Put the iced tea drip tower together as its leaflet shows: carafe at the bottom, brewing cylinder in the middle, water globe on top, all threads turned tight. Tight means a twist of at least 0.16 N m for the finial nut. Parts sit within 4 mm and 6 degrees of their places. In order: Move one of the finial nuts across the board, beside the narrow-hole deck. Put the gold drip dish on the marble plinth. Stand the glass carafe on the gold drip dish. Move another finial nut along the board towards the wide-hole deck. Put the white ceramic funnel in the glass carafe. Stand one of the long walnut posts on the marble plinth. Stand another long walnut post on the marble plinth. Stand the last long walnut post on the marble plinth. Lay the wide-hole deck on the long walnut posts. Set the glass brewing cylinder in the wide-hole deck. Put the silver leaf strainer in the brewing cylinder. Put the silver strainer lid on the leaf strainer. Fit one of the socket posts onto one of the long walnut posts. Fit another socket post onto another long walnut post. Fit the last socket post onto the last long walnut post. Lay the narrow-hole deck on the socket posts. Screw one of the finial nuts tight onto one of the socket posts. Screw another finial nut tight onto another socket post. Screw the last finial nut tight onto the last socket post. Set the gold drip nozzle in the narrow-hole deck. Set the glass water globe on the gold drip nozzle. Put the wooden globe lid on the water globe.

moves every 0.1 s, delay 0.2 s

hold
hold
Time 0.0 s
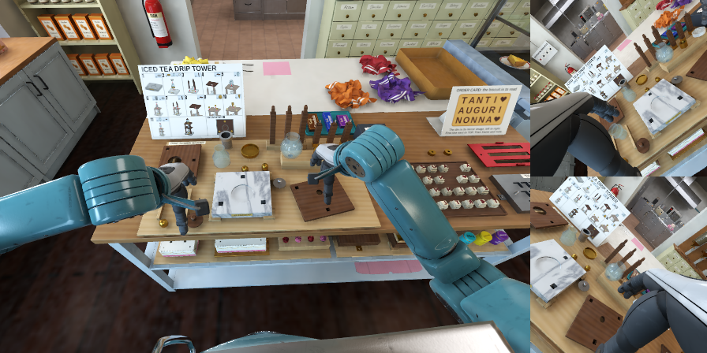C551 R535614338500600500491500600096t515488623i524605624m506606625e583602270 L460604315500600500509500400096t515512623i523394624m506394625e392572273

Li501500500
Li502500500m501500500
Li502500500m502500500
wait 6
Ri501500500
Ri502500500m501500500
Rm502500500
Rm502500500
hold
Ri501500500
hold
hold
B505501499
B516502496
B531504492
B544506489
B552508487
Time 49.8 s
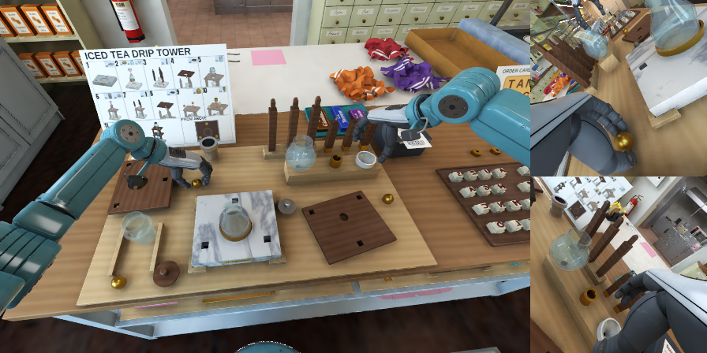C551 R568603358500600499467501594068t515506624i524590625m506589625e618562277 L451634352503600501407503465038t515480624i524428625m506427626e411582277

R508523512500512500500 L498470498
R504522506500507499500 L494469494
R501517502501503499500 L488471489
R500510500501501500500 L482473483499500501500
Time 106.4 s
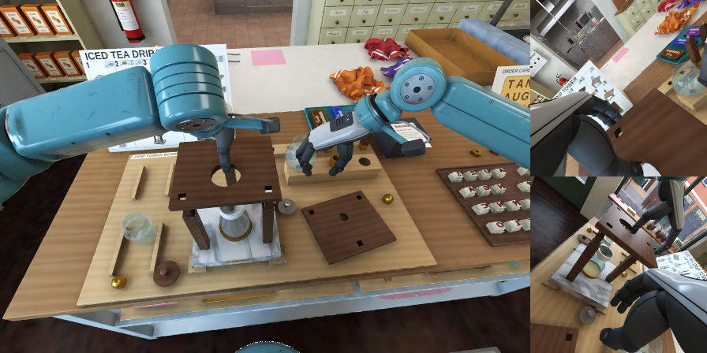C551 R530595330500600500401500516035t515522624i524572626m507572626e611558287 L481582331499600502512502401063t515493624i524415625m507415625e414550293

L500503500
L499502500
L499503500
L500504499
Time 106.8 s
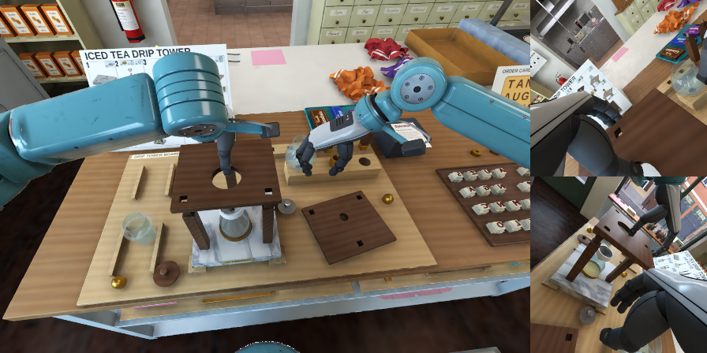C551 R530595330500600500401500516035t515522624i524572626m507572626e611558287 L481584331499600502512502401063t515493624i524415625m507415625e414551293

L500504500
L500504500
L500505500
L500505500
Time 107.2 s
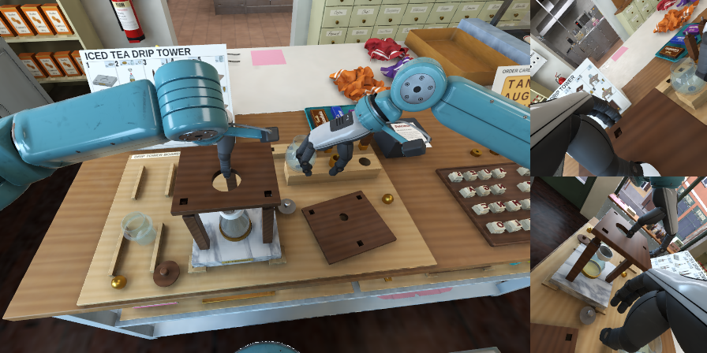C551 R530595331500600500401500516035t515522624i524572626m507572626e611558287 L481586331499600502512502401063t515493624i524415625m507415625e414552292

L500504500
L500504500
L500505500
L500505500
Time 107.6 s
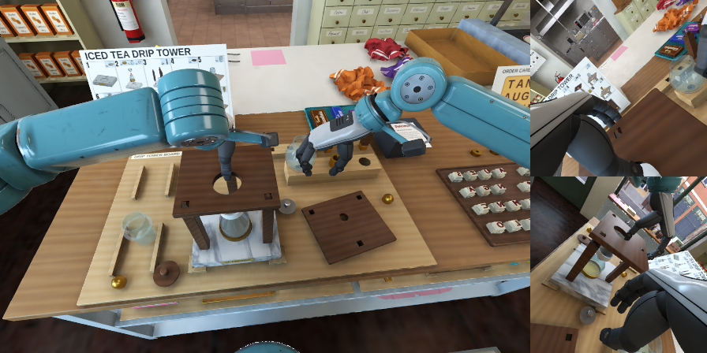C551 R530595331500600500401500516035t515522624i524572626m507572626e611558287 L481588331499600502512502401063t515493624i524415625m507415625e414553292

L500505500
L500505500t502480499i499510500
L500504500
L500503500
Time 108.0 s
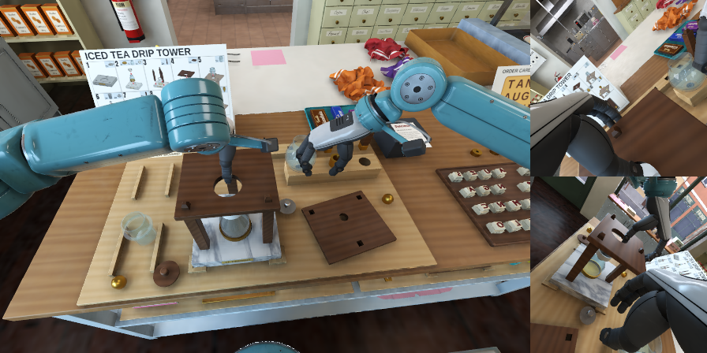C551 R530595330500600500401500516035t515522624i524572626m507572626e611558287 L481590331499600502512502401063t515493624i524415626m507415625e413555292

hold
L500502500
L500503500
hold
L500499500
hold
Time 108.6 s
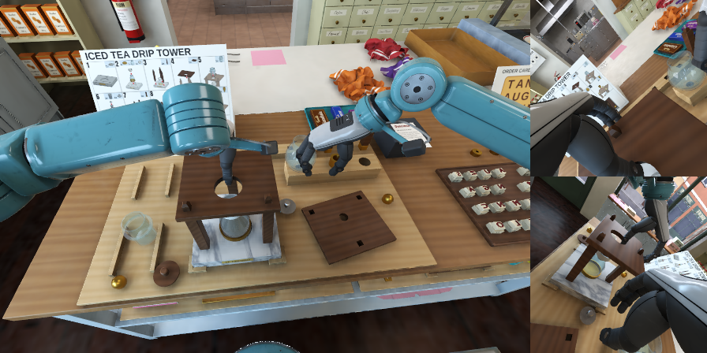C551 R530595331500600500401500516035t515522624i524572626m507572626e611558287 L481591331499600502512502401063t515493625i524416626m507415625e413555292

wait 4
L500501500t501488500i499506500m500506500
Lt500498500i500501500m500501500
L500500499t500501500i500499500m500499500
L500500500500500501500t500501500i500498500m500498500
Lt500501500i500498500m500498500
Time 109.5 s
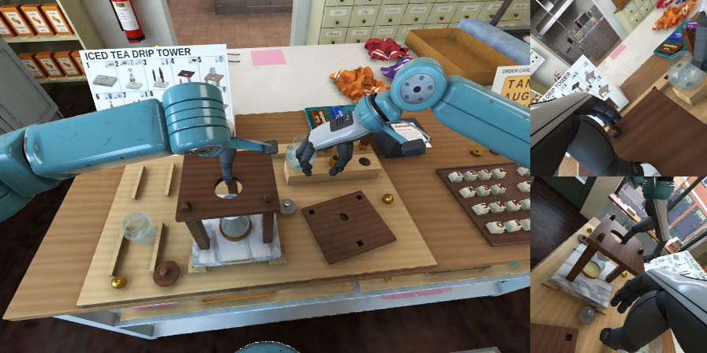C551 R530595331500600500401500516035t515522624i524572626m507572626e611558287 L481591331499600502512502401065t515495625i524415626m507415626e413555292

L500500500500500500500t500502500i500497500m500498500
Lt500507500i500492500m500492500
Lt500506500
Lt500503500
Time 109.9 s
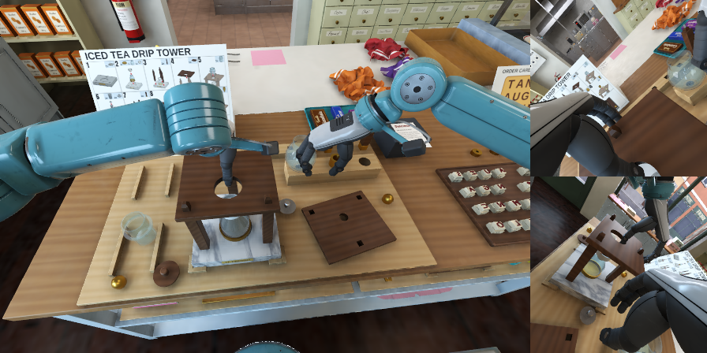C551 R530595331500600500401500516035t515522624i524572626m507572626e611558287 L481591331498600502512502401073t515498625i524410626m507410626e414555292

hold
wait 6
L500497500
L500491500
L500484499500501500500
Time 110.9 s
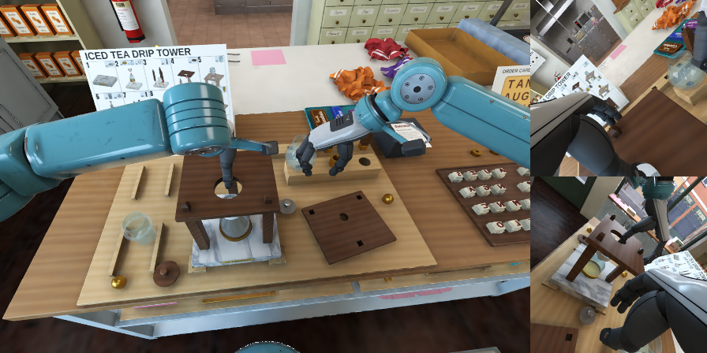C551 R530595331500600500401500516035t515522624i524572626m507572626e611558287 L481591331498600502512502401081t515501625i524406626m507405626e414555292

L497477499500504500500
L492473498500508500500t500497500i500503500m500504500
L485476495500512500500t500496500m500505500
L478481492500516500500t500496500i500503500m500505500
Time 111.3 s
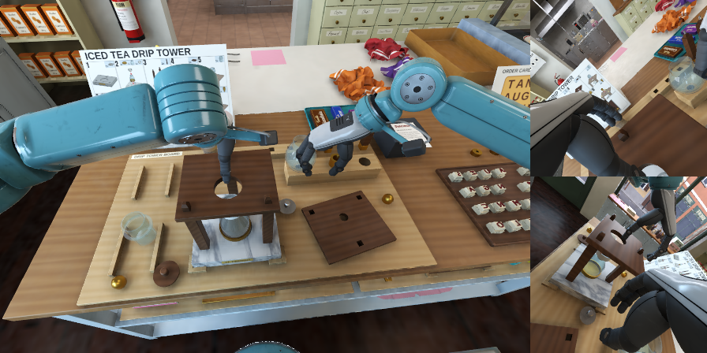C551 R530595330500600500401500516035t515522624i524572626m507572626e611558287 L480583331499600502508502400081t515501625i524406626m507406626e411551292

L472485490500519500500t500496500i500503500m500504500
L467488489499522500500t500497500i500503500
L461492487499525500500t500499500i500499500e452495462
L458494486499528500500t500493500i500503500m500504499
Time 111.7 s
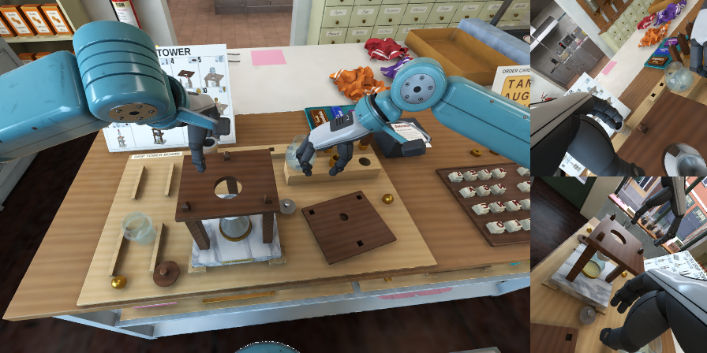C551 R530595331500600500401500516035t515522624i524572626m507572626e611558287 L468574326499600502478502402070t515496625i524411626m507412626e395548283

L458497486499529500500t500499500i500502500m499500500
L462500487499528500500t500494500i500503500m500502500
L466503489499525500500t500502500i500500499m500498501
L470505490499523500500m500498500
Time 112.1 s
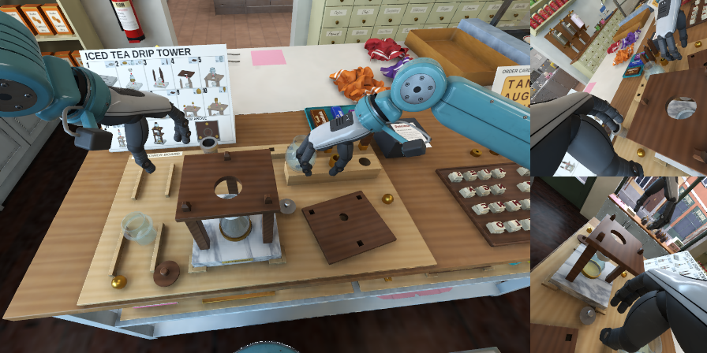C551 R530595331500600500401500516035t515522624i524572626m507572626e611558287 L453573321500600502445502417064t515492625i524412626m506414625e378547264

L473508491500521500500i500499500m500498500
L475511492500520500500
L476515492499520500500
L478518493499521501500
